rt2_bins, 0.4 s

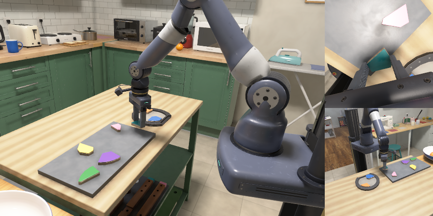R 490 -157 865, 0 0 -100, 65 -76 0, 50. Base. Camera 280 688 1306, 12 -91 -40, -99 -16 6

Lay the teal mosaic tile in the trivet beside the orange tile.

0 136 75 130 128 127 181 161 128 128 128
